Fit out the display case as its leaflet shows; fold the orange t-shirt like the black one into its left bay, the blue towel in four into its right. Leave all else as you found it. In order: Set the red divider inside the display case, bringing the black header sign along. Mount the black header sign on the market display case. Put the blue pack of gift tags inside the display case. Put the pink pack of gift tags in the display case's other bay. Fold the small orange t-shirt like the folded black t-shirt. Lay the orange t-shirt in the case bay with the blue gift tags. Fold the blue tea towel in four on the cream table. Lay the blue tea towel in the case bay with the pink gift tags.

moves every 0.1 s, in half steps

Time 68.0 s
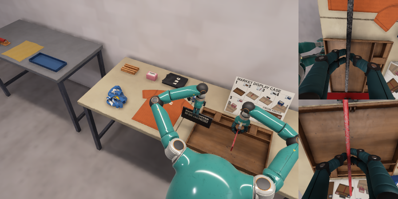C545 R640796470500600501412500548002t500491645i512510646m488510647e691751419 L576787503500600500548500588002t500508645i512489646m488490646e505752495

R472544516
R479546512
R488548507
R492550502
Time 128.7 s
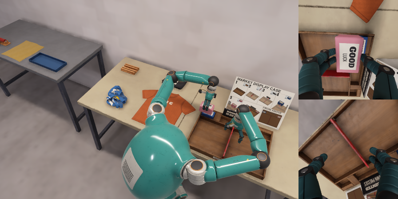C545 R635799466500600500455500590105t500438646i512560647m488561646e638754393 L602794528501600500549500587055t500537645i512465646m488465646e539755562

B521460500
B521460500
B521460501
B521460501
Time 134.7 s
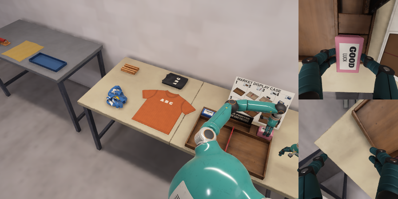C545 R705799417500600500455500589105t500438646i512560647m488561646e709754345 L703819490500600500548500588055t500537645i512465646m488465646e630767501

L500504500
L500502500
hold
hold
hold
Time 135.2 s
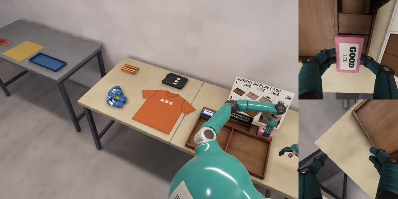C545 R705799417500600500455500589105t500438646i512560647m488561646e709754345 L703820490500600500548500588055t500537645i512465646m488465646e630768501

L500506500
L500514500
L500518500
L500518500
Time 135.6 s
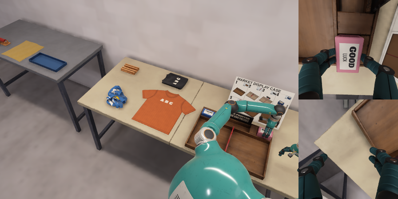C545 R705799417500600500455500589105t500438646i512560647m488561646e709754345 L703823490500600500548500588055t500537645i512465646m488465646e630769501

L499518499
L499518499
L500514500
L500510500
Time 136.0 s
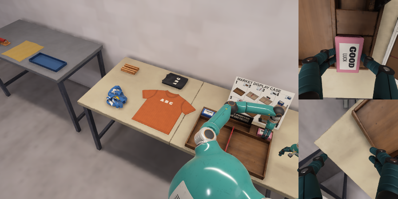C545 R705799417500600500455500589105t500438646i512560647m488561646e709754345 L703826490500600500548500588055t500537645i512465646m488465646e630771501

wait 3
Lt500494499i500504500m500504500
L500498500t500501500i500501500m500501500
Lt500502500i500499500m500499500
Lt500503500i500497500m500497500
Lt500503500i500496500m500496500
Lt500507500i500492500m500492500
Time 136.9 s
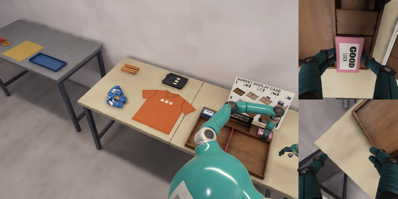C545 R705799417500600500455500589105t500438646i512560647m488561646e709754345 L703826490500600500548500588060t500540646i512463647m488463647e630771501

Lt500507500i500492500m500492500
hold
hold
L500458500t500502500i500497500m500497500
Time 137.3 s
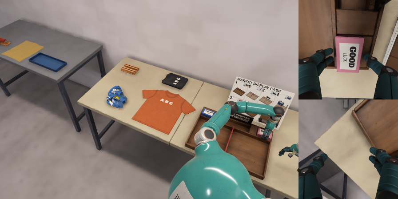C545 R705799417500600500455500589105t500438646i512560647m488561646e709754345 L703826490500600500548500588075t500547646i512455647m488455647e630771501

R500500497t500505500i500496500m500495500 L499418499500504500500t500496500i500504500m500504500
R497496484t500513500i500488500m500488500 L489404485500516500500t500497500i500503500m500503500
R496492471i500488500m500488500 L477416472500528500500t500493500i500506500m500506500
R496488463i500488500m500488500 L469430466500532500500t500499500i500501500m500501500
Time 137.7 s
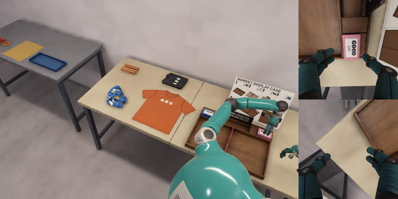C545 R705798414500600500455500589086t500448646i512551647m488551646e709753342 L701808487500600500558500582069t500544646i512457647m488457647e629762502

R496488463t500504500i500488500m500488500 L468448464499534501500t500495500i500504500m500504500
R496492469t500503500i500488500m500488500 L470468470499534501500t500497500
R497494476t500505500i500490500m500489500 L474482477499534501500t500495500i500505500m500505500
R497494481t500508500i500495500m500495500 L477488480500532500500t500495500i500505500m500505500
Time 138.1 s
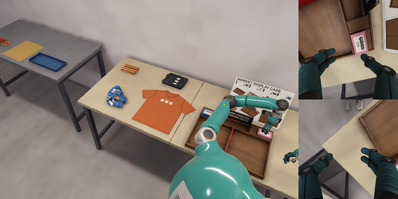C545 R704796407500600500455500589068t500453646i512538647m488538646e709753335 L694800480500600500576500565061t500539646i512461647m488461647e626759503

R498494483t500509500i500496500m500496500 L477488480500532500500t500498500i500501500m500501500
R498496483t500509500i500498500 L477490480499534501500t500494499i500505499m500505499
R498496480t500505499i500493499m500493499 L478490482499534501500t500498500i500501500m500501500
R497496481t500502500i500499500m500499500 L477490483500534500500t500494499i500505499m500505499e487482506
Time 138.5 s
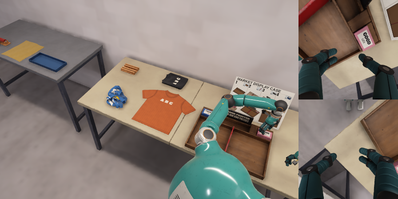C545 R704795403500600500455500589054t500463645i512534647m488534646e709752331 L690798476500600500590500543052t500534645i512465646m488465646e624758505

R498494483t500502500 L477490483500532500500t500501500i500500501m500500501e484472506
R498494483t500501500 L477490483500532500500e484478506
R499496484 L477492483499534501500
R498496486i500501500m500501500 L480492483499534501500
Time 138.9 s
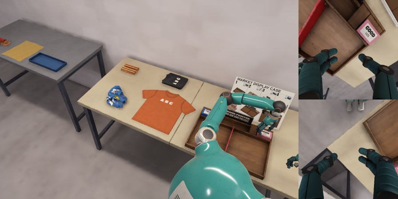C545 R703794399500600500455500589052t500464645i512534647m488534646e709751328 L685795472500600500598500519052t500535645i512465647m488465647e621754506

R498498486 L478496485500534500500
R498494486 L478492488500532500500
R498496486 L478492488500532500500
R499496487 L478494488500534500500
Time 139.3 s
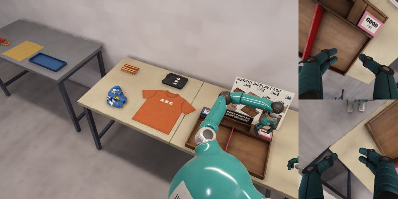C545 R703793396500600500455501589052t500464645i512534647m488534646e708751325 L680794469500600500600500495053t500535645i512465647m488465647e619754507

R498496489 L479496489500534500500
R498496489 L479496489499532501500
R499498490 L479496489499532501500
R499498490501500501500 L479496492500534500500
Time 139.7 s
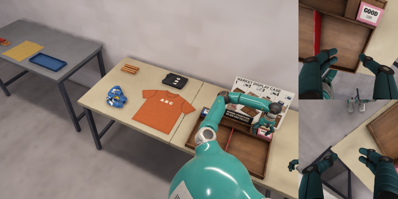C545 R702793394500600500455501589053t500464645i512534647m488534646e708751322 L675793467500600500595500470053t500535645i512465647m488465647e617754509

R499498490 L481496493500534500500e488488505
R500498492e496494490 L481496493500534500500e486478505
R499496493e496492493 L481496493500534500500e486482505
R499494493 L482496498500532500500
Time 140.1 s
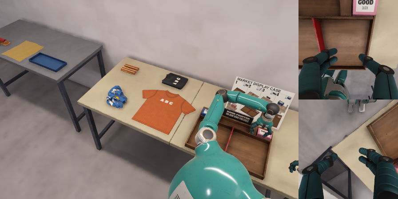C545 R702792392500600500455500589053t500464645i512534647m488534646e707750320 L672792465500600500586500449053t500535645i512465647m488465647e614751510

R499502493 L482500498499532501500
R500500494 L482498498500534500500
R499498496 L483498499500534500500
R499498496 L483498502500532500500
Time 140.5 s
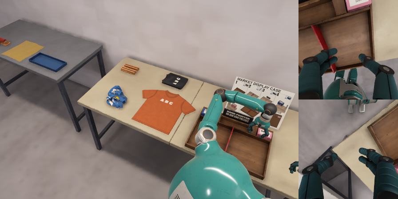C545 R702792391500600500455500589053t500464645i512534647m488534646e707750319 L667792465500600500568500427053t500535645i512465647m488465647e612751511

L484500503500532500500
R500500497 L484500503500534500500
L486500505500532500500
L490500504500518500500
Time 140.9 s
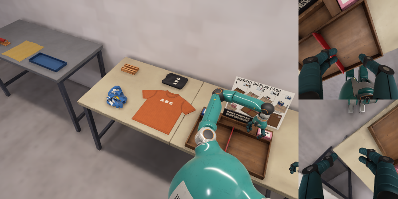C545 R702792390500600500455500589053t500464645i512534647m488534646e707750318 L664792466500600500548500412053t500535645i512465647m488465647e609752512

hold
L500500500
hold
hold
B500501501
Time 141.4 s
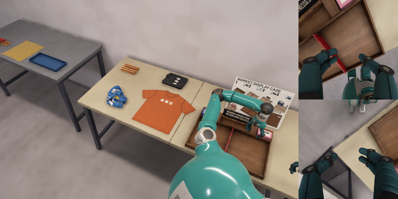C545 R702792390500600500455500589053t500464645i512534647m488534646e707750318 L663792466500600500546500411053t500535645i512465647m488465647e609752512

B499504502
B498506503
B497508504
B497510506
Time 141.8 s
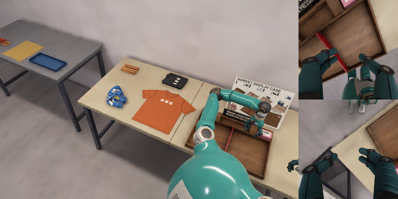C545 R700792393500600500454500589053t500464645i512534647m488534646e706750321 L660792469500600500547500412053t500535645i512465647m488465647e606752514

B496513508
B496515509
B495518510
B494520511
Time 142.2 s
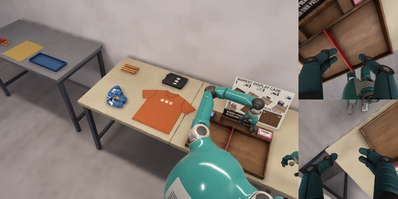C545 R695792401500600500452500588053t500464645i512534647m488534646e702750329 L654792475500600500549500413053t500535645i512465647m488465647e598752520

B493521512
B493523513
B493525515
B492527516
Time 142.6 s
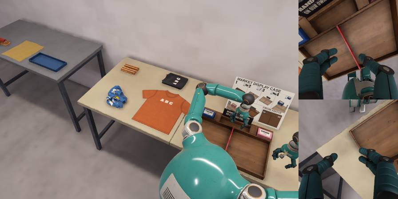C545 R686792414500600500448500585053t500464645i512534647m488534646e697750341 L641792487500600500553500415053t500535645i512465647m488465647e585752528

B491529517
B491531517
B490532518
B490533519
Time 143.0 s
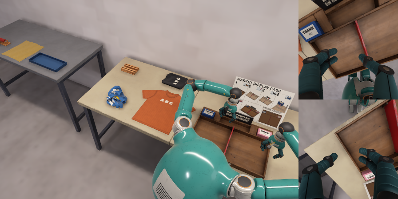C545 R674792430500600500443500582053t500464645i512534647m488534646e689750357 L625792500500600500558500418053t500535645i512465647m488465647e567752537

B489535520
B489536521
B489536521
B489537522
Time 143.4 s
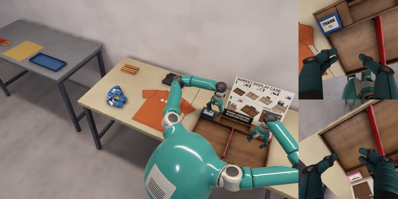C545 R659792447500600500438500579053t500464645i512534647m488534646e679750375 L606792514500600500563500422053t500535645i512465647m488465647e546752547

B488538522
B488539523
B487540523
B487540523
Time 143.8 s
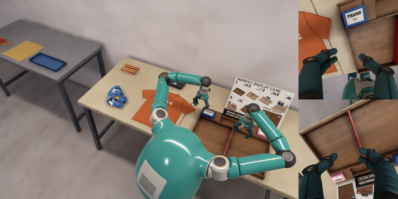C545 R641792465500600500433500574053t500464645i512534647m488534646e666750394 L583792527500600500568500427053t500535645i512465647m488465647e522752557

B488540523
B488540523
B488540523
B488540523
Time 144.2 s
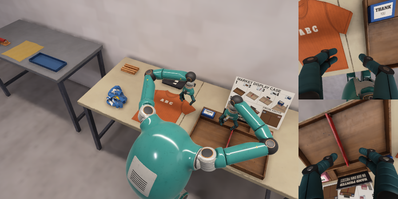C545 R622792481500600500428500569053t500464645i512534647m488534646e652750413 L560792540500600500573500432053t500535645i512465647m488465647e496752565

B488540523
B488539522
B488538522
B488537522
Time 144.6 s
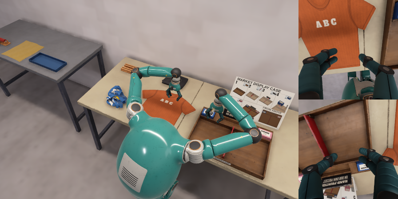C545 R602792496500600500423500564053t500464645i512534647m488534646e637750430 L537792550500600500578500437053t500535645i512465647m488465647e471752571

B488536521
B489535520
R500500500 B490534520
B490533519
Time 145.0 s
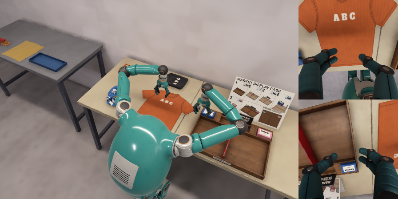C545 R583792508500600500419500559053t500464645i512534647m488534646e622750445 L515792558500600500581500442053t500535645i512465647m488465647e448752575

B490532518
B491530517
B492528517
B492527516
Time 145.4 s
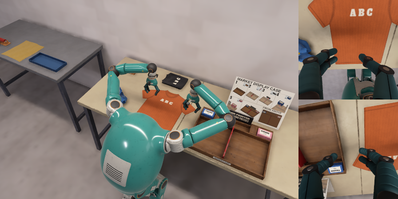C545 R567792518500600500416500555053t500464645i512534647m488534646e609750457 L496792564500600500584500446053t500535645i512465647m488465647e428752577

B492525514
B493523513
B494521512
B495519511
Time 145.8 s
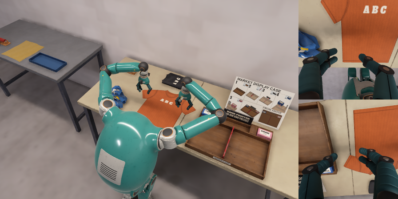C545 R555792524500600500414500552053t500464645i512534647m488534646e598750465 L482792568500600500586500449053t500535645i512465647m488465647e412752578

B495516509
B496514508
B496512507
B497510506
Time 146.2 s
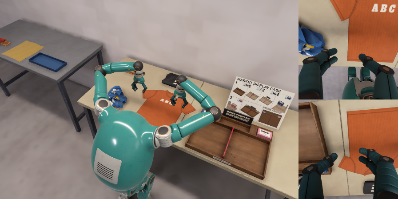C545 R547792528500600500413500550053t500464645i512534647m488534646e591750470 L473792570500600500587500452053t500535645i512465647m488465647e402752579

B498507504
B499505503
hold
hold
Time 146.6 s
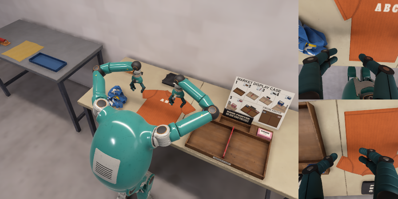C545 R545792529500600500413500549053t500464645i512534647m488534646e589750472 L470792570500600500588500452053t500535645i512465647m488465647e399752579

hold
E498501
E482510
E454524
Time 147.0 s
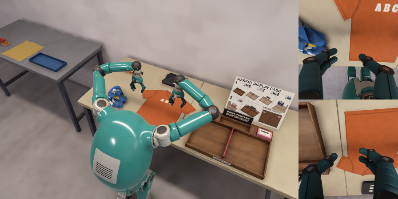C545 R545792529500600500413500549053t500464645i512534647m488534646e589750472 L471792570500600500588500452053t500535645i512465647m488465647e399752579

E428538
E420542
E435534
hold
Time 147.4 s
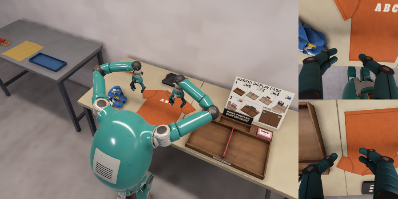C545 R545792529500600500413500549053t500464645i512534647m488534646e589750472 L471792570500600500588500452053t500535645i512465647m488465647e399752579

hold
hold
hold
hold
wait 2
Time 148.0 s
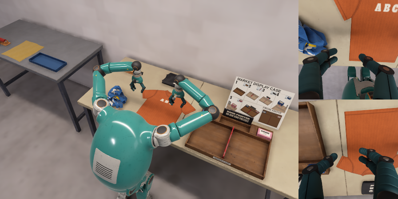C545 R545792529500600500413500549053t500464645i512534647m488534646e589750472 L470792570500600500588500452053t500535645i512465647m488465647e399752579

R495508491500514500500t500505500i500495500m500495500 L498508489500486500500t500495500i500506499m500506499
R490518483500526500500 L495518480500472500500
R490522478500532500500i500495500 L495522475500468500500
R489522481500532500500t500503500 L495522475500468500500i500501500m500501500
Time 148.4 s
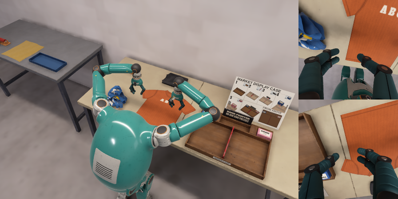C545 R543795526500600500424500565044t500469645i512530647m488530646e589750470 L470795566500600500595500470043t500531645i512470646m488470646e398753579

R490522483500532500500t500511497i500492498m500492498 L495522475500468500500t500495499i500504499m500504499
R490522483500532500500t500504499i500497499m500497499 L496522477500468500500t500499500i500501500m500501500
R489522481500532500500t500510498i500492499m500492499 L496522477500468500500t500495499i500504499m500504499
R489522481500532500500t500496502i500503501m500502501 L496522477500468500500t500499500i500500501m500500501
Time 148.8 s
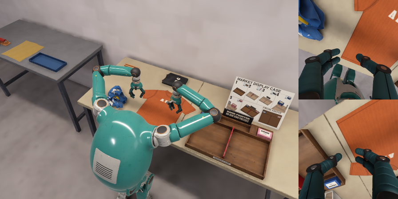C545 R541800522500600500441500581029t500477644i512523646m488524645e590751468 L469800561500600501600500494037t500527645i512473646m488473646e398754579

R488524484500532500500i500503501 L497524479498468501500t500495499i500503500m500503500
R489524485500532500500m500504501 L497524479498468501500t500502501i500499501m500499501
R489524485500532500500 L497524479499468498500t500503501
R488524484500530500500e502496492 L497524479499468498500
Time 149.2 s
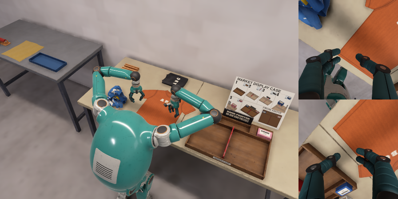C545 R539805519500600500460500592038t500472646i512527646m488527646e591753467 L468805557500600500599500515037t500527645i512473647m488473647e398755579

R488524484500530500500e501498495 L495524480500468500500
R489524485500532500500 L495524480500468500500
R489526485498532501500 L498524480500468500500
R489526485500532500500 L498526480500468500500e505502501
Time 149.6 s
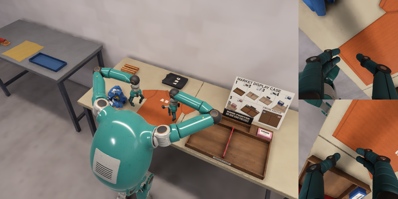C545 R536810515500600500482500598038t500472646i512527646m488527646e591753466 L468810553500600500592500538039t500529645i512472647m488472647e398757579

R488524486500532500500 L495526480498468501500
R487524485500532500500 L495524480500468500500
R485526486501532502500 L497524479500468500500
R483528487500532500500 L497526479500468500500
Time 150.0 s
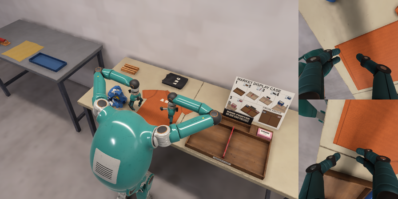C545 R533816512500600500507500600038t500472646i512527646m488527646e592755467 L467816548500600500580500560039t500529645i512472647m488472647e400758580

R483528487500532500500 L497528479500468500500
R484528488500532500500 L496528481500468500500
R485528490500532500500e499508510 L497528483500468500500
R488528491500532500500e500504507 L498528485498468501500
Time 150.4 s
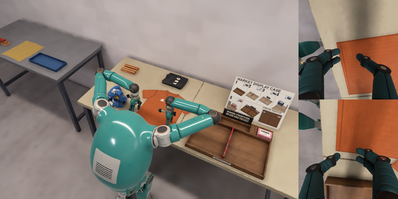C545 R530823509500600500534500594038t500472646i512527646m488527646e591758469 L466823544500600500561500579039t500529645i512472647m488472647e402761581

R492528493500530500500 L499528491498470501500
R495530496500526500500 L499528494500474500500
R497530499500516500500 L499530498500484500500
R500528500 L500530500
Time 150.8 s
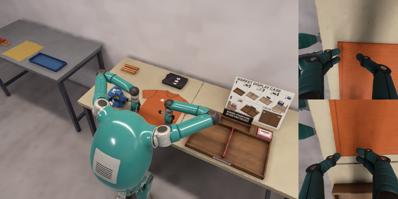C545 R529829508500600500548500588038t500472646i512527646m488527646e591760471 L466829543500600500548500588039t500529645i512472647m488472647e403765581

R500530500 L500530500
R500528500 L499528498
R500518500 L500516500
L500506500
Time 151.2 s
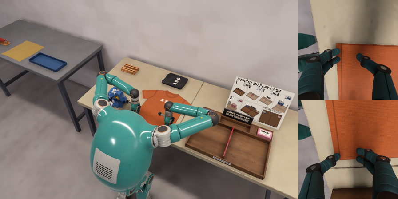C545 R529834508500600500548500588038t500472646i512527646m488527646e591764471 L466834542500600500548500588039t500529645i512472647m488472647e403768581

hold
hold
R501504502 L501502502
R502508503 L502506503
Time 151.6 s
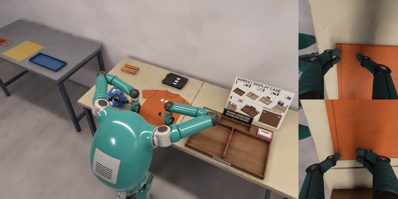C545 R529834509500600500548500588038t500472646i512527646m488527646e591764471 L466834543500600500548500588039t500529645i512472647m488472647e403768581

R502510503 L502508503
R501508502 L501508502
R501508502 L501508502
R501508502 L501508502
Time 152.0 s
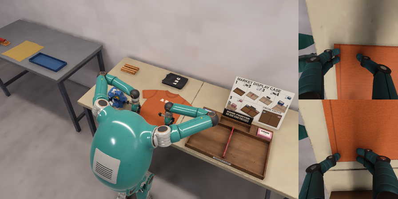C545 R529836509500600500548500588038t500472646i512527646m488527646e591765472 L467836543500600500548500588039t500529645i512472647m488472647e403770581

L501506502
hold
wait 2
R500504500 L500502500
R500506500 L500506500
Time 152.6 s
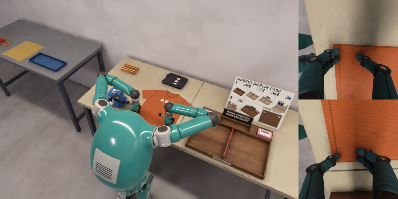C545 R529837509500600500548500588038t500472646i512527646m488527646e591766472 L467837543500600500548500588039t500529645i512472647m488472647e403770581

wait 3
R502504499i500501500m500501500 L500502500
Rt500499500 L500504500
R500504500
Ri500502501m500501501
hold
hold
Rt500504499i500499500m500498500 Lt500497499i500503499m500503499
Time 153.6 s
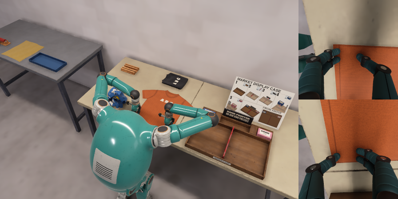C545 R529837509500600500548500588039t500471646i512527646m488527647e591766472 L467837543500600500548500588039t500529645i512473647m488473647e403771581

Rt500510497i500493498m500493498 Lt500490497i500508498m500508498
Rt500516495i500489497m500488497 Lt500483495i500513497m500513497
Rt500514496i500489498 Lt500484495i500512497m500512497
Rt500506499i500494500m500494499 Lt500491498i500507499m500508499
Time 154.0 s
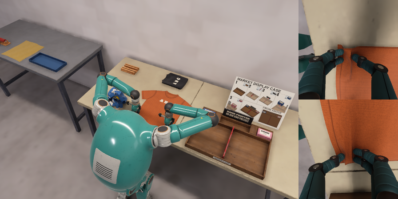C545 R529838509500600500548500588020t500483642i512520644m488519645e591766472 L467838543500600500548500588019t500517642i512481644m488481644e403771581

Rt500501501 Lt500498501
Rt500498502m500500501 Lt500502503i500500502m500500502
Rt500498502i500500501 Lt500503502m500499501
Rt500496502i500502501m500502502 Lt500505502i500497501m500496501
Rt500497502 Lt500505502i500497501m500496501
